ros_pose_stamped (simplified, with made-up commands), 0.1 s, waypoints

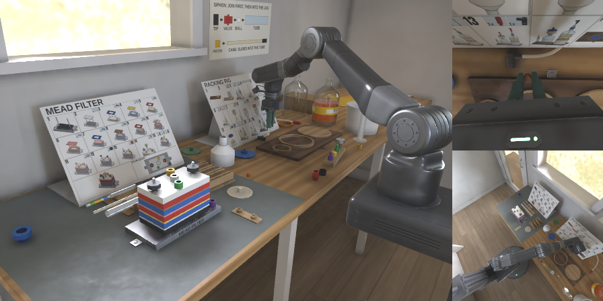R 705 -335 69, 0 0 -100, 11 -99 0, 14. Base. Camera -84 972 522, 58 -73 -36, -78 -63 3
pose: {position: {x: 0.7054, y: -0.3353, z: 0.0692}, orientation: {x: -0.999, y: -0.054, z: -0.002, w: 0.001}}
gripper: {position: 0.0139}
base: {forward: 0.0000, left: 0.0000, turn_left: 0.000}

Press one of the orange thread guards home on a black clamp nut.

pose: {position: {x: 0.6862, y: -0.2480, z: 0.1392}, orientation: {x: -0.995, y: -0.099, z: 0.000, w: 0.000}}
gripper: {position: 0.0000}
base: {forward: 0.0000, left: -0.0002, turn_left: 0.000}
